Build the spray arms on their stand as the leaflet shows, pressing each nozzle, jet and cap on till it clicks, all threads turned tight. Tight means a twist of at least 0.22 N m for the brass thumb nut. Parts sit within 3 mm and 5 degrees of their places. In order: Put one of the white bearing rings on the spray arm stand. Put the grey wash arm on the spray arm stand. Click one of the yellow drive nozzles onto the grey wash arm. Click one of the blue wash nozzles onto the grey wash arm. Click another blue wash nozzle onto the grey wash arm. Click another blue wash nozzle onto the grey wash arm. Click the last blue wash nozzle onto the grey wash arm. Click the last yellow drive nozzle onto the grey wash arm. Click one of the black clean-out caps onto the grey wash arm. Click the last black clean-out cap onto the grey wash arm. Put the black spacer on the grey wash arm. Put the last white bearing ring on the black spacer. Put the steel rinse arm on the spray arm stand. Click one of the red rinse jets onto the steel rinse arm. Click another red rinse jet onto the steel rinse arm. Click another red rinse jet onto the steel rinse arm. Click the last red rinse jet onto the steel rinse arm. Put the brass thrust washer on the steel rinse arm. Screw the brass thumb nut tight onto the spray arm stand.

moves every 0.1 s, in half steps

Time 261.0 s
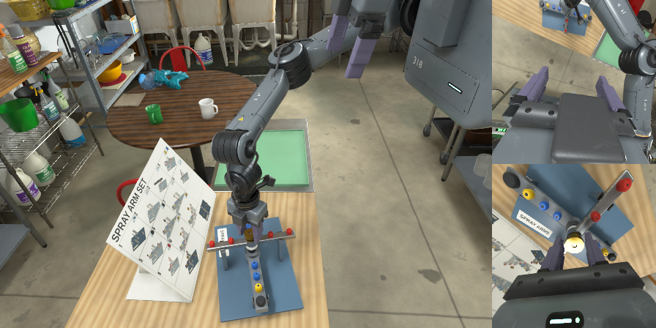C539 R491673389500600500588500453041e524580448 L543558396483598511487487598094e579483315

R499498498500398500500e494476495
R500500500500398500500
R500500500500396500500
R500500500500398500500
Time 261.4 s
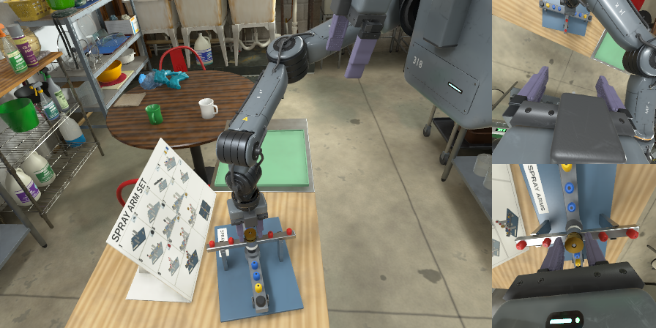C539 R491673389500600500596500529041e523575448 L543558396483598511487487598094e579483315

R500498500500398500500e494470495
R500500500500396500500
R500500500500396500500
R502500499499398498500
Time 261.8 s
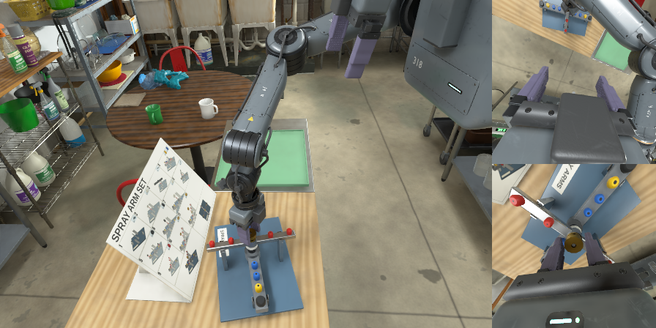C539 R491673389500600500555500584041e522569446 L543558396483598511487487598094e579483315

R499500498497398500500
R500500500498396501500
R500498500500396500500
R500500500500398500500e500484487
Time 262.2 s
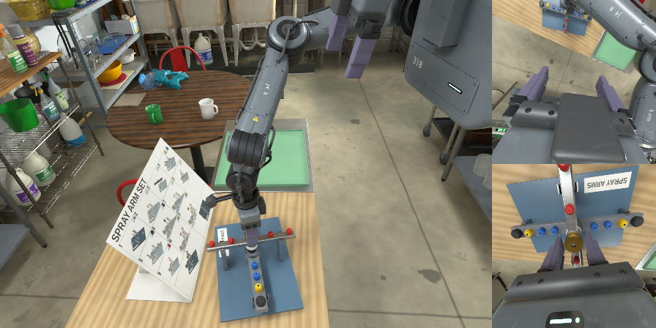C539 R491673388501600499471501596041e521563444 L543558396483598511487487598094e579483315

R500500500500398500500e501496494
R500500500500398500500e502502499
R500500500498396501500e498502504
R500500500498396501500e499500506
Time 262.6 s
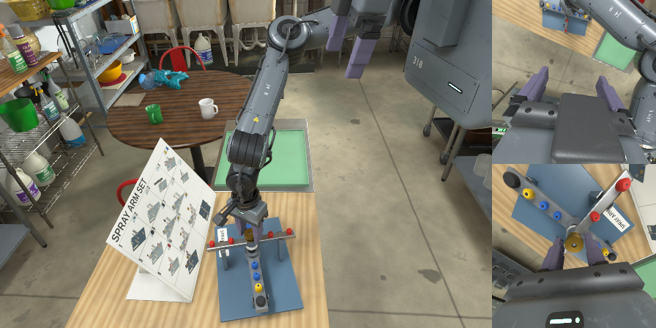C539 R491673388501600499417501556041e521563443 L543558396483598511487487598094e579483315

R500500500500396500500e502504499
R500500500500396500500e500502497
R500500500500396500500e500500497
R500500500500396500500e500502497
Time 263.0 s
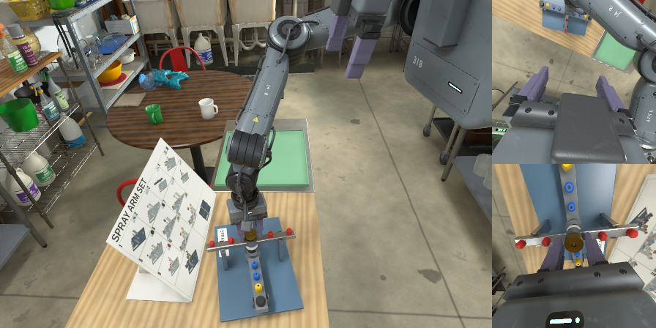C539 R491673389501600500404501471041e522563443 L543558396483598511487487598094e578483315

R500500500500398500500e500500497
R500500500500398500500
R500500500500420500500
R500500500500462500500
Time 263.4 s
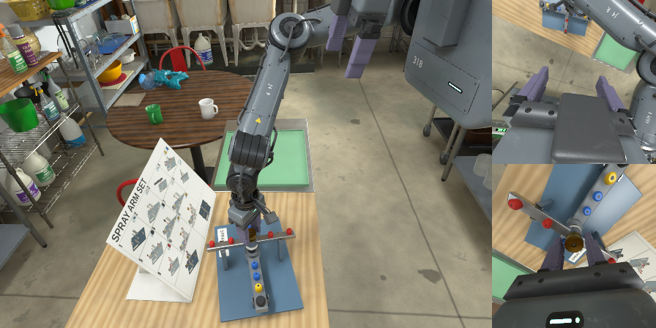C539 R491673389500600500441501419041e522561442 L543558396483598511487487598094e578483315

R500500500499490498500
hold
R498500501500502500485
R500500500
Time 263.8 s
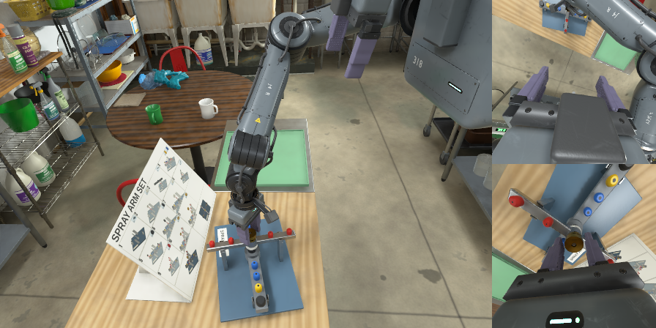C539 R491673389501600500442501418041e522561442 L543558396483598511487487598094e578483315

hold
hold
hold
hold
R500500500500500500493
R500500500500500500504
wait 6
R500500500500542500500
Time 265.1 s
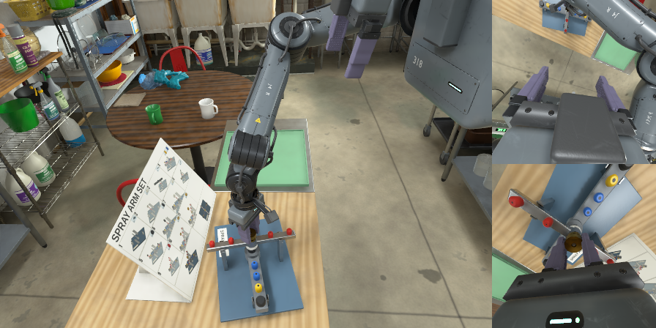C539 R491673389501600500442501419031e522561442 L543558396483598511487487598094e578483315

R500500500502586499500
R500500500502602499500
R500500500502604499500
R500500500502604499500
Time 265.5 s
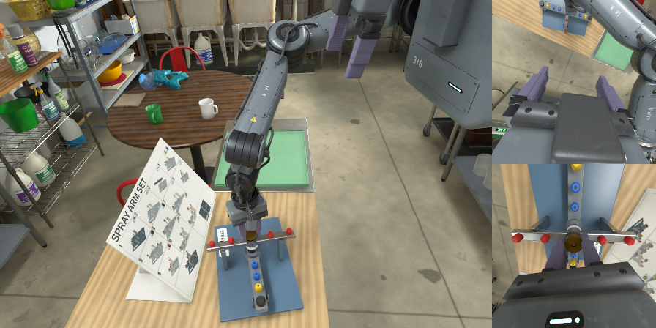C539 R491673389501600500406501467031e522566445 L543558396483598511487487598094e578483315

R500500500502602499500
R500500500500602500500
R500500500500604500500
R500500500500604500500
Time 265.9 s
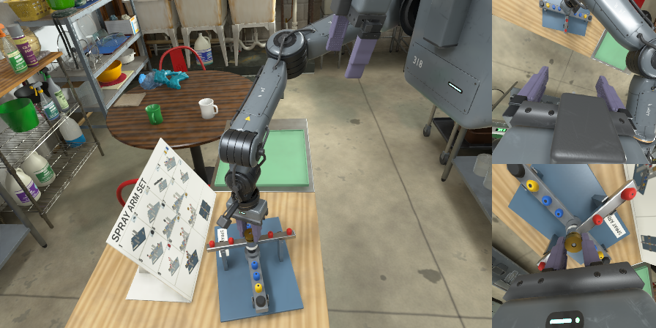C539 R491673389500600499414501552031e522572447 L543558396483598511487487598094e579483315

R500500500500604500500
R500500500500602500500
R500500500499602498500
R500500500500602500500
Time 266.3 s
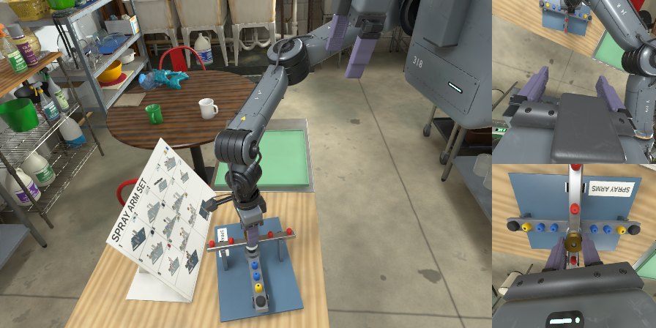C539 R491673389500600499476501597031e523578449 L543558396483598511487487598094e579483315

R500500500500604500500
R498500501500604500500
R498500501499602498500
R498500501499604498500
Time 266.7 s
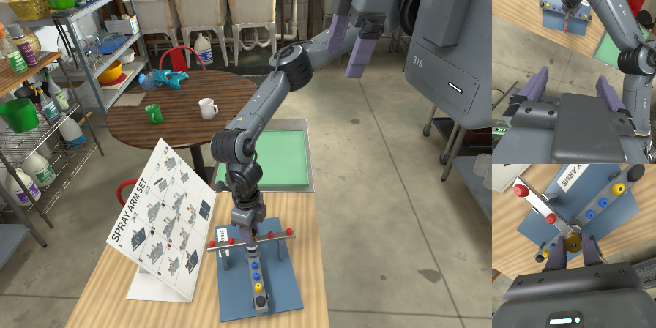C539 R491673388500600500543501590031e525582449 L543558396483598511487487598094e579483315

R498500501500604500500e504510499
R498500501500602500500
R498500501500602500500e500502497
R498500501500604500500
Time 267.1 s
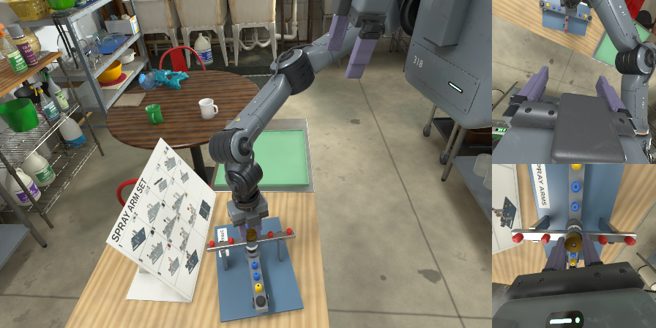C539 R491673388499600500597501524031e526584449 L543558396483598511487487598094e578483315

R498500501500604500500e500500497
R500500503502602499500
R500500503502604499500e501498494
R500500503500604500500
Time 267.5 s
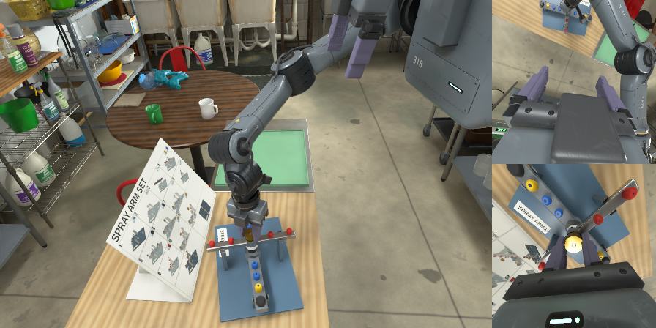C539 R491673388500600500586501448031e526585449 L543558396483598511487487598094e578483315

R501500502500602500500e502506499
R501500502500602500500
R501500502502604499500
R501500502502604499500
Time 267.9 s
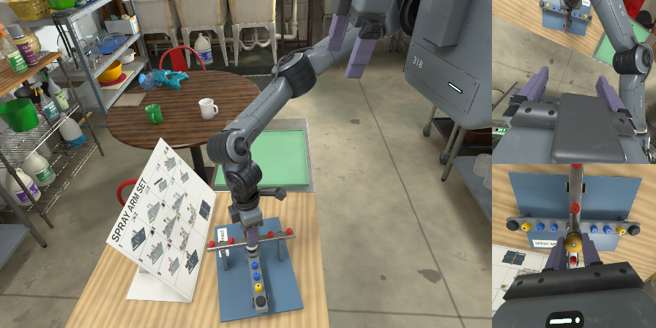C539 R491673389500600501524501403031e527587448 L543558396483598511487487598094e579483315

R501500502500596500500
R501500502500560500500
hold
hold
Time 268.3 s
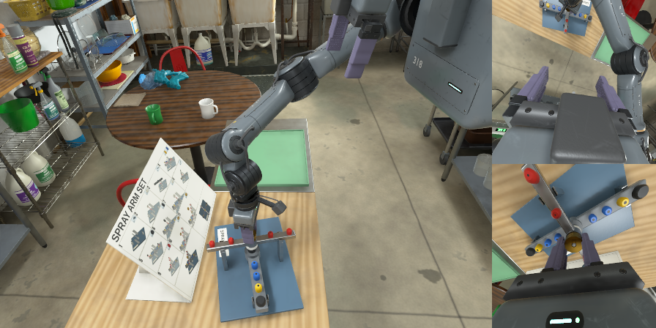C539 R491673389500600501479501402031e528589448 L543558396483598511487487598094e579483315

R501500502500500500500
hold
hold
R501500502500498500510
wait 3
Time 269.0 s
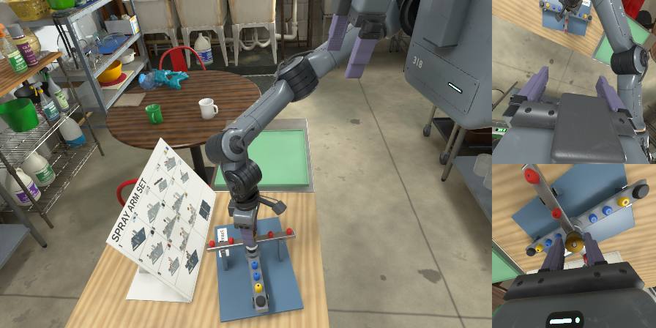C539 R491673389500600501478501402041e528589448 L543558396483598511487487598094e579483315

R499500498500492500500
R499500498500456500500
R500500500500418500500
R500500500500400500500e490480500
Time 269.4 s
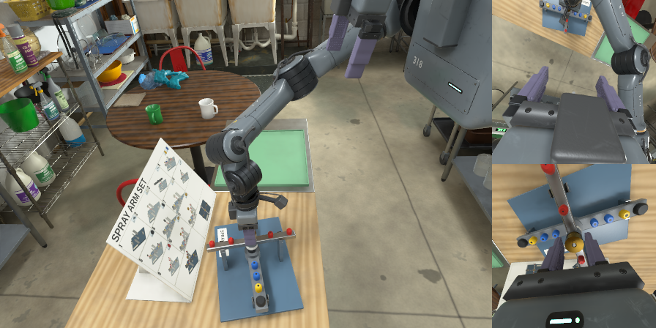C539 R491674389500600501511501401041e528588448 L543558396483598511487487598094e579483315

R500500500500396500500e486470501
R499498498500396500500
R500500500499398498500
R502500499499398498500
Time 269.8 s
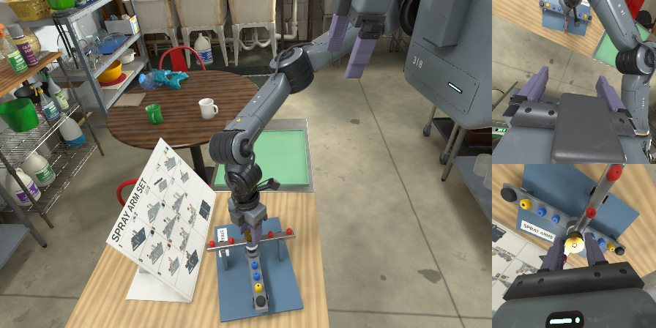C539 R491674389500600501578500437041e525583448 L543558396483598511487487598094e579483315

R500500500500404500500
R500500500500440500500
R502500499500480500500
R500500500
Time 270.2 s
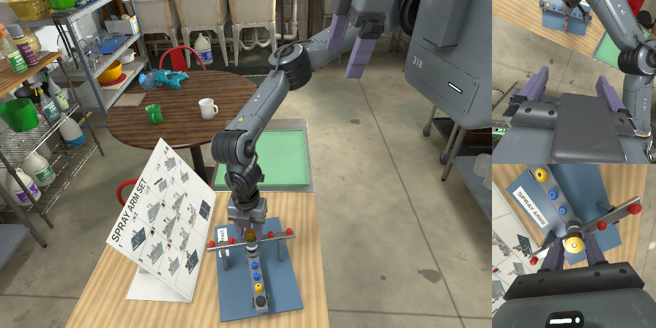C539 R491674389500600500598500479041e524581448 L543558396483598511487487598094e579483315

R500500500500500500485
hold
hold
hold
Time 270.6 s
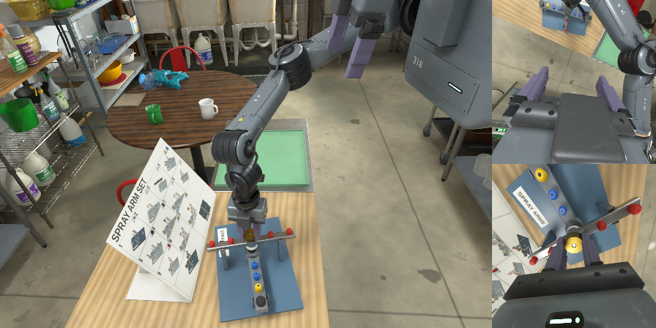C539 R491674389500600500598500479031e524581448 L543558396483598511487487598094e579483315

hold
hold
R500500500500500500493
R500500500500500500504
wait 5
R500500500500534500500
R500500500500570500500e503506500
R500500500500582500500
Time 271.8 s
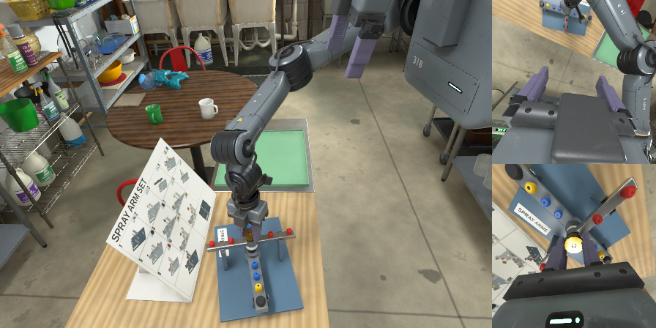C539 R491674389500600500585500448031e525581448 L543558396483598511487487598094e579483315

R500500500500582500500
R500500500500582500500
R500500500500576500500
R498500501500548500500
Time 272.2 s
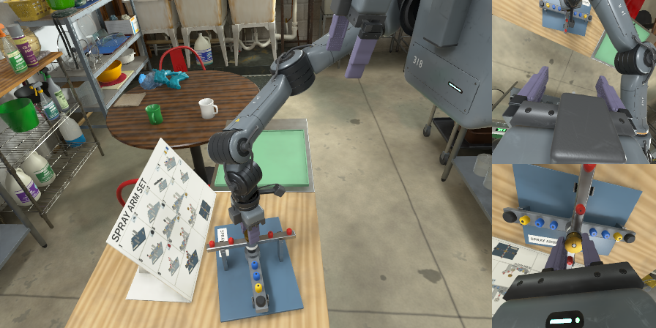C539 R491674389500600500547500412031e526585449 L543558396483598511487487598094e578483315

hold
hold
hold
R498500501500518500500
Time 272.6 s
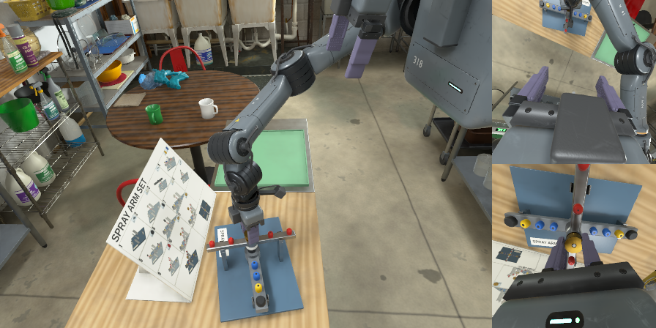C539 R491674389500600500540500408031e526585449 L543558396483598511487487598094e578483315

R498500501502530499500
R498500501502522499500
R498500501501510502500
hold
